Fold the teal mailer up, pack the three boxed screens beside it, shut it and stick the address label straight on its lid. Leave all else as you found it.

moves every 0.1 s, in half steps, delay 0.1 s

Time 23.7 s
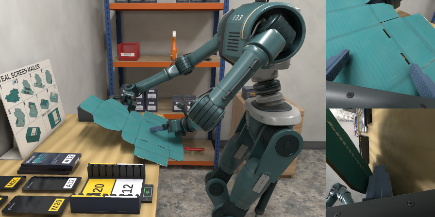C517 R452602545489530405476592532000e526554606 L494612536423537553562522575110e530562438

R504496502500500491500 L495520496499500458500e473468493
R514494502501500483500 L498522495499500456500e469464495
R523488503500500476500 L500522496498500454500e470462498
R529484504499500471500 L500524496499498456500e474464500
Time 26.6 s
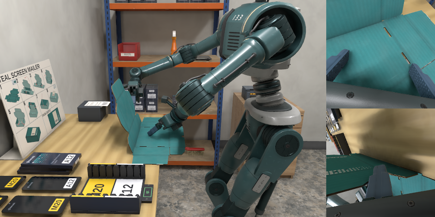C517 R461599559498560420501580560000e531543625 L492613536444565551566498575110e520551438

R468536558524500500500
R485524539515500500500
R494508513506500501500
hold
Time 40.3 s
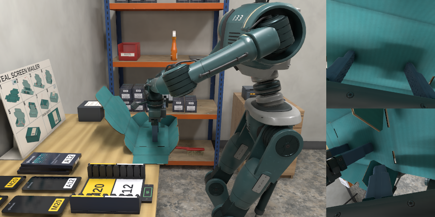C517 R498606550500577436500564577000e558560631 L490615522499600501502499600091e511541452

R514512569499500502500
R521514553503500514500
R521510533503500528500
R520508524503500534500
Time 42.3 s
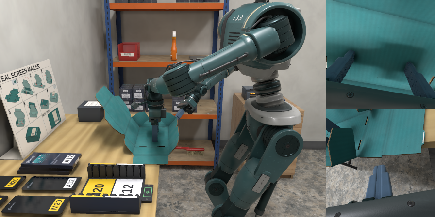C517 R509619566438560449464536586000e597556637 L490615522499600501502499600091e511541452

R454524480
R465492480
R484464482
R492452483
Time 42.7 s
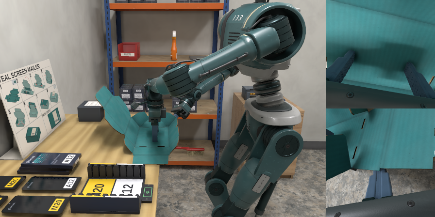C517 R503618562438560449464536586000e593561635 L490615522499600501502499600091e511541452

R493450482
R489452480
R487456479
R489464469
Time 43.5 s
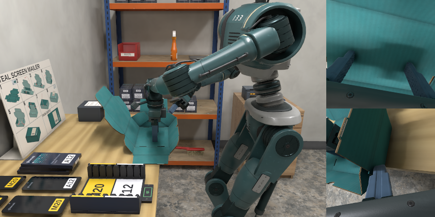C517 R503608559438560449464536586000e593561635 L490615522499600501502499600091e511541452

R559506545499500497500 L501516492
R547466516501500487500 L495488482
R520434489504502476510 L489458469498504499489e493470471
R502442475507504475500 L488456462506514502500e496466453
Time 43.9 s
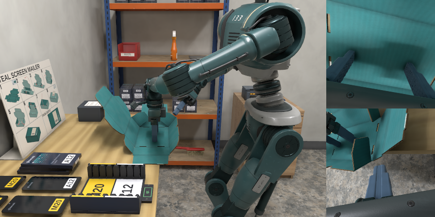C517 R512602564444566450468538587001e597551641 L488611519500600500503500600085e510539449

R493462471509506480517 L495478456509526504485
R489476469508506482500 L498494455511534505500
R487478468510506482508 L497496457511536505489
R487478470510506482500 L498498455511534505500
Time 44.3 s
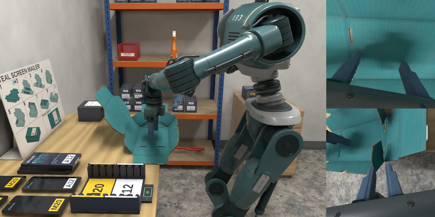C517 R510595558451575456476537590022e591557638 L488608511497600507522493597066e512536439

R487478470510504482508 L498498455513532506489
R484484471511504481500 L496496455513534506500
R479494473512506481508 L497496457513534506490
R475502476513504484500 L497496457511534505500
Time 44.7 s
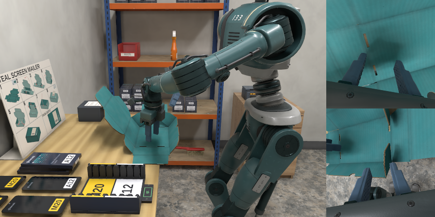C517 R507591551460584464485533593038e576568628 L487607501495598517547487587047e517534426

R471504477515504485507 L498496455511534505489
R471506477516504483500 L497496457513534506500
R471506477514504482507 L497498457514534504489
R469508476513504484500 L498496455514534504500
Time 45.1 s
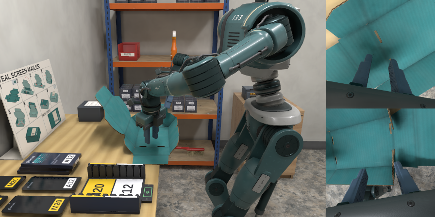C517 R500592545472593476492523597056e557573613 L486606490497596528571482569022e525531414

R469508476513504484507 L495496456513534506492
R471506477516504483500 L485500463513532510500e519488476
R471506477516504483508e436482457 L474504469515532511495e513496484
R472510475513504484500e437472470 L468506473514530513500
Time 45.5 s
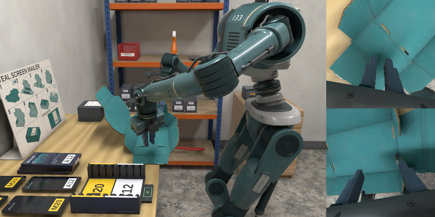C517 R494594540484598487497512599072e543572602 L483606482499593538586481547009e530530408

R474516475513504486506e443470475 L467508475516530513497
R480530476509504489500e455472483 L465508476518530514500
R486546477507502490506e472484484 L462508477516532513495
R489556476506500492500e487498475 L453510484515532515500
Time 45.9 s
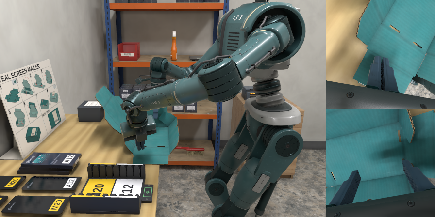C517 R489600534493600496500504600084e533566597 L475607476500587548596486524000e532533408

R490556474506500492506 L440510492514530517500
R488556473504500491500 L428514500514530519500
R489554476503500493500 L424514509512528518500
R492548488 L452514530506516511500
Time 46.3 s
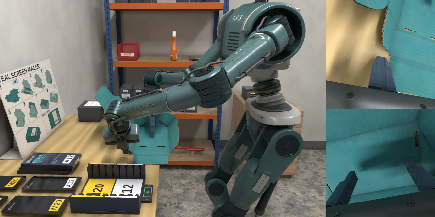C517 R487611529500600499500501600090e532567591 L462610475501583556600496504000e528537414

R499538497 L484512547
R502522501500500500500 L500506535
hold
L497502501
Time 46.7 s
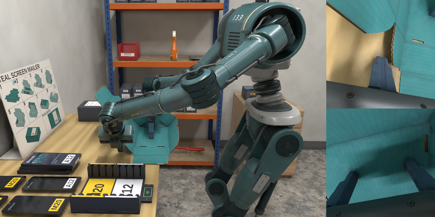C517 R486616528500600500500500600089e532567588 L459611482500582557600500500000e523541422

hold
R502518501 L499502502
R502520501 L506504502
R502522501 L515508506
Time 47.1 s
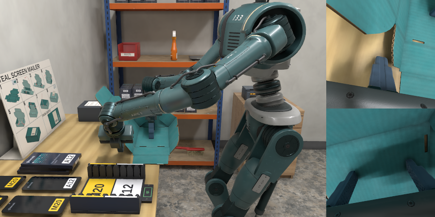C517 R486616528500600500500500600089e532568588 L459612483500582557600500500000e523541422

R502524501 L534508508e514494478
L551504509e522490464
L557490509e526486459
L559482515e526484461
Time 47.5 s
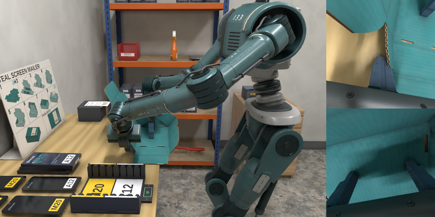C517 R486616528500600500500500600089e532567588 L467611484499582557600501500000e526539417

L547474531e513484475
L536474542e502486490
L523480553
L511492561
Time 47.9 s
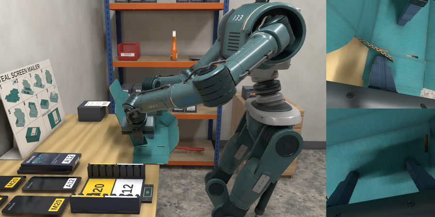C517 R486616528500600500500500600089e532568588 L477606491500582557600500500000e529536412

L494504565500502500500
L476512560
L466522553
L465526540
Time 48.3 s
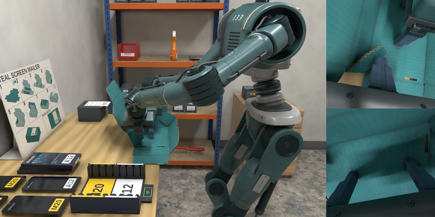C517 R486616528500600500500500600089e532567588 L475607505500582557600500499000e524538419

L492504503
L520478465
L525476437e531474439
L516486428e532478446
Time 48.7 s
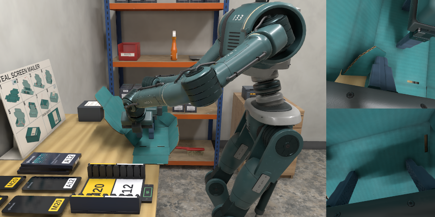C517 R486616528500600500500500600089e532567588 L476605501500582557600501499000e525537418

L497502427501500498500e527490462
L490514428e525498472
L518512429e536494461
L555502434500500500500e558484442
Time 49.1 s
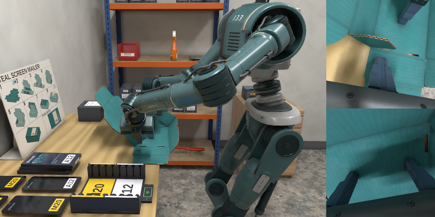C517 R486616528500600500500500600089e532567588 L477606485500582557600500500000e532535409

L567502446500500509500e566480439
L560506463501500518500
L553510479502500525500
L546512489501500533500
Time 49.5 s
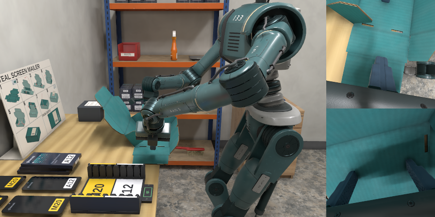C517 R486616528500600500500500600089e532568588 L491607476489581558599513500000e546532397

L544514495500500535500
L544512495502500536500
L541510496502500536500
L540512498501502533500
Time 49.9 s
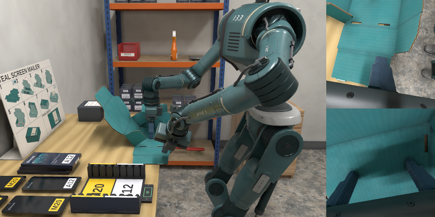C517 R486616528500600500500500600089e532568588 L501609475468575558592539500000e557530392

L537516505501502529500e555526493
L536522513500500524500e559542499
L540532528501500518500
L544546550
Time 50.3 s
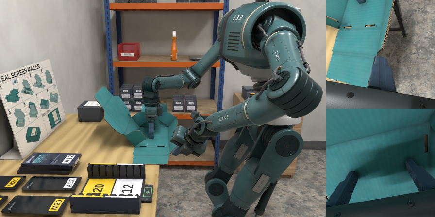C517 R486616528500600500500500600089e532568588 L510614479456568559583555499000e569538392

L527538549
L486502522
L456476501500500496500
L450468494500500485500
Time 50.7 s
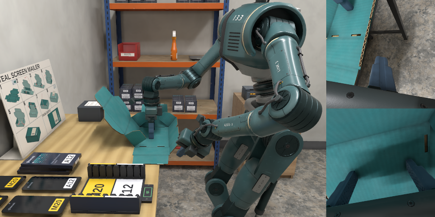C517 R486616528500600500500500600089e532568588 L509615485456568559583555500000e567544395

L451468496500500474500
L452470505499500467500
L456470522498500464500
L463474541498502464500
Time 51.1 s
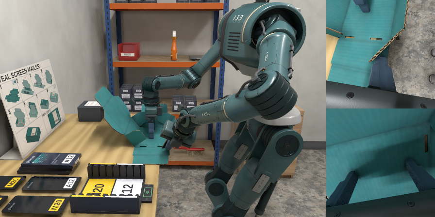C517 R486616528500600500500500600089e532568588 L501609486469575559592538500000e556537395

L473480552501502463500
L484486558501500463500
L496496559501500468500
L511506559500500474500
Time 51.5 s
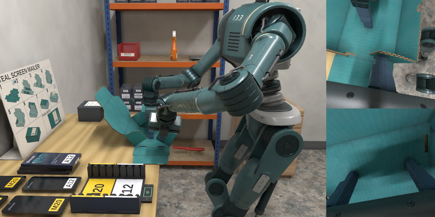C517 R486616528500600500500500600089e532568588 L496605497490580559599513499000e542539403

L523518553500500480500
L532526547500500489500
L522520525
L492494488
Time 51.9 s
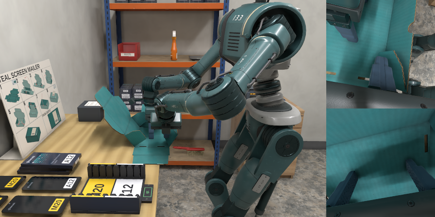C517 R486616528500600500500500600089e532568588 L502609508500581559600500499000e535544411

L470476452
L472478433
L487492429
L503508427501500498500
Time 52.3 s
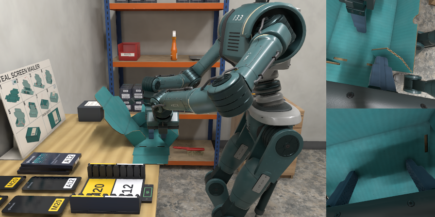C517 R486616528500600500500500600089e532568588 L497605497500581559600501499000e538540407

L514516436500500504500
L517516455498498521500
L517512470495498531500
L515508476496500533500
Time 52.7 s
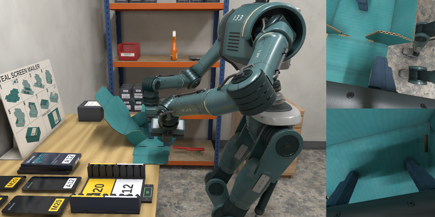C517 R486616528500600499500501600089e532568588 L501607485489581557599514500000e549536397

L514508478498500536500
L513510480498498536500
L513512486496498533500
L512512492496498533500
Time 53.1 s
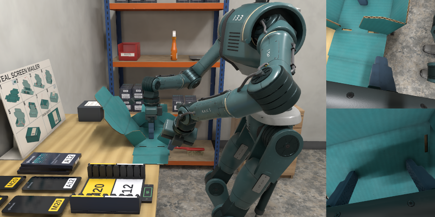C517 R486616528500600500500500600089e532568588 L504609481470577556593537500000e557534394

L512514497498498536500
L512514497498498536500
L511512496498498536500
L508512497497498538500
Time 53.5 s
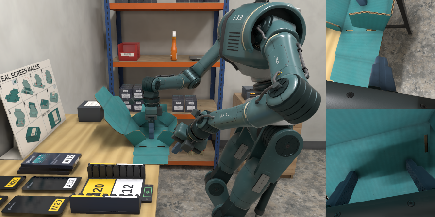C517 R486616528500600499500501600089e532568588 L508612480448566553579562500000e570540393

L508512497496498529500
L505508498498498514500
hold
L498502499
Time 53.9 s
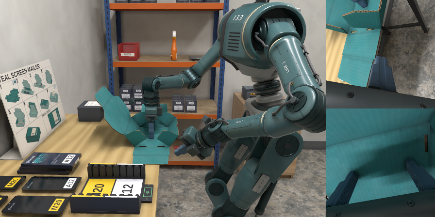C517 R486616528500600500500500600089e532568588 L510613479439560552570572500000e578545394

hold
L497512503
L491534511
L479544519
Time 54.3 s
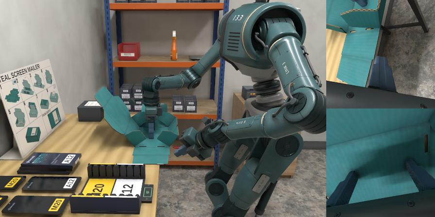C517 R486616528500600500500500600089e532568588 L509615480439560552570572500000e578546395

L462536523500500500500
L457512523
L472482520
L489462515
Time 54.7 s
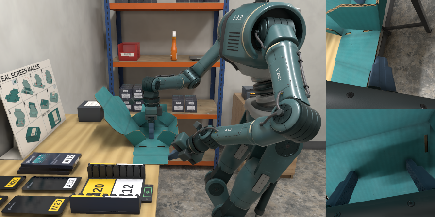C517 R486616528500600499500501600089e532568588 L502620485438559552569572500000e574554400

L492450518
L491450520
L488452519
L489458526
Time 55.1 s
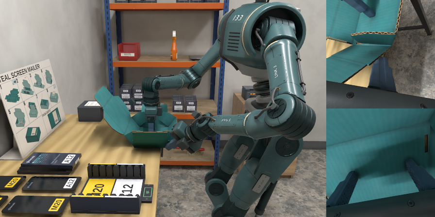C517 R486616528500600500501500600089e532568588 L501609489439560551570572500000e569550398

L492468538e474508510
L499486523
L507512479
L524526445
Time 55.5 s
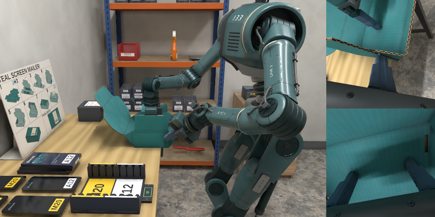C517 R486616528500600499501501600089e532568588 L501606491438559552569572500000e567550398

L551518443
L555494463498498495514
L530462487491492481500
L502442505486488472528
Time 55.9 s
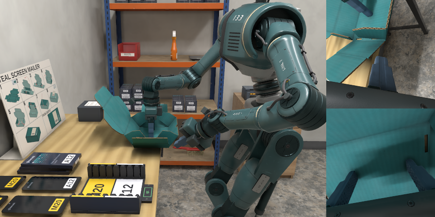C517 R486616528499600500501500600089e532568588 L510604483441564548573568500007e572541393

L489444515483488469500
L480454522482490466526
L470460529479490467500
L462468532479492469522
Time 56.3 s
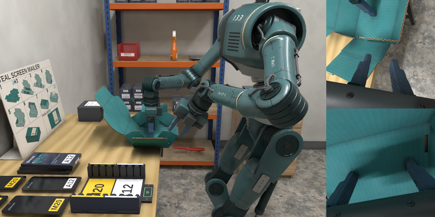C517 R486616528500600500501500600089e532568588 L507593487454582534587549500042e558544398

L459476528480492470500
L459486524480492470520
L459496519479494469500
L457502514479496469520
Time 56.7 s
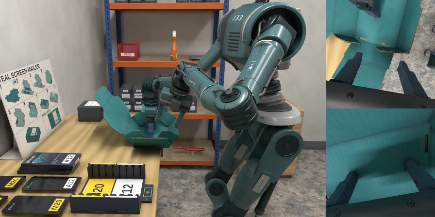C517 R486616528500600500501500600089e532568588 L498589493473595519596527499071e538550413

L458504512480496472500
L459504515480496472520
L459504515480496472500
L467504512484498478500
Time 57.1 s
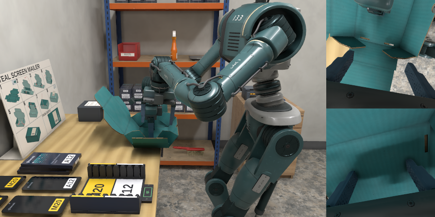C517 R486616528500600500501500600089e532568588 L490590496495600503600505499100e524549427

L482502505
L493502501
hold
hold
L498502499
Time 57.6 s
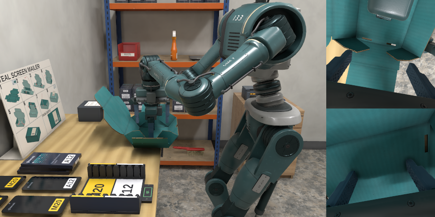C517 R486616528500600500501501600089e532568588 L487590497499600500600501499100e522548431

hold
L496504498
hold
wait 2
L493524497501500498505
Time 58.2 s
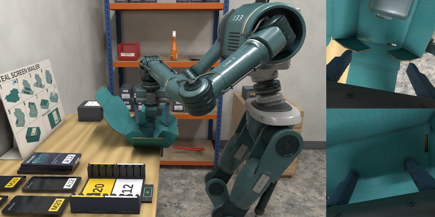C517 R486616528500600500501501600089e532568588 L487590497499600500600501499100e522548431

R505516504500500500500 L490546493500500500500
R505482513498500506500 L492546494
R504442526495500511500 L496530498500500500496
R500410530494500515500 L502514501
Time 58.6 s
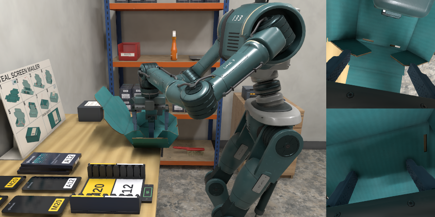C517 R486613530497600499501501600090e533568592 L485598495499600500600501499104e523550431

R497406532495500517491 L504512502500500500496
R490420544494498519500
R485434559490498522482e513480571 L502512501501500498497
R480448572489496526500 L502514501
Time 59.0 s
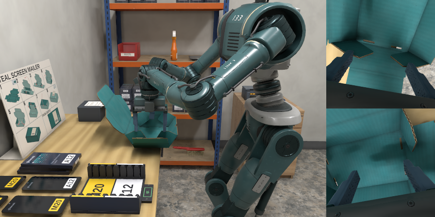C517 R485594538483598493500507600076e534564604 L486598496499600500600501499093e524550431

R477456579490496528480 L502514501498500499496
R476460581490496528500
R476466581490496528500 L504514502501500498497
R484494587490496528500
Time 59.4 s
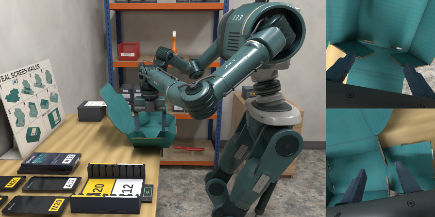C517 R480584556462591485494514599052e545559623 L486598496498600500600502499084e524550431

R495522592492496529500 L504516500499500497497
R498534595494496530500
R499536593494496530500 L502516501499500497497
R499538593493496532500
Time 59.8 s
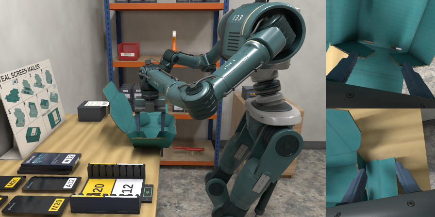C517 R479587574446581479489518598052e562554637 L486599496498600500600502499081e524551431

R498538586494496530500 L502516501501500498497
R499550543497498518500
R499558497 L503516499499500497496
R497526462 L503518499
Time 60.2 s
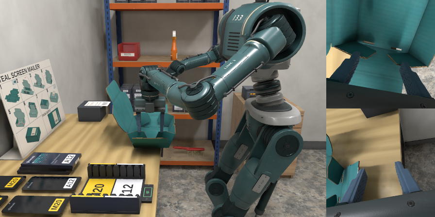C517 R479598590432568475483518597052e578548645 L486599496498600500600502499069e524551431

R496484444500500500500 L502518501499502497497
R497462436
R501466426 L503518499501500498500
R500474424e466542463 L503518499501500498497
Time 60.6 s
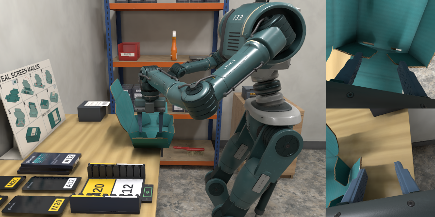C517 R479595581431568475483518597052e576553641 L486599497498600500600502499064e524551431

R496470433e463536464 L503520499499500497490
R497480451e473526471 L503520499
R498490469 L503518499499500497493
R498496480 L504520500
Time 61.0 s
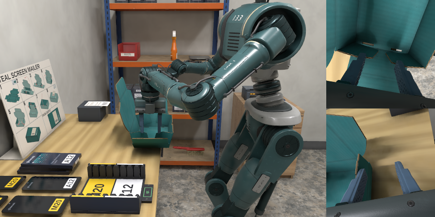C517 R479589566432568475483518597052e569561634 L486600497498600500600502499053e524551431

R498498484 L502520501499500497489
R498498488 L502524501
L501522503501500498490
L501524503
